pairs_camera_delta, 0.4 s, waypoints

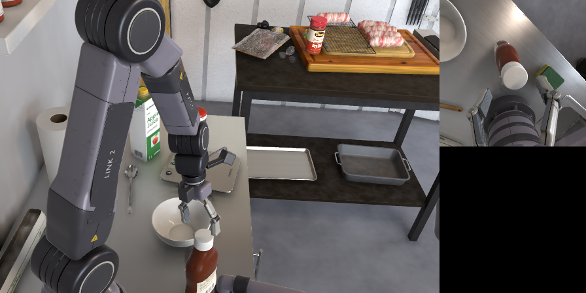R -39 152 874, 8 84 53, 82 25 -51, 61. Camera 894, 7 -79 -61

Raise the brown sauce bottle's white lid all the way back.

position x=+5 y=+25 z=+16 rotation rx=+0.0 ry=+0.6 rz=+0.5 grip=-1
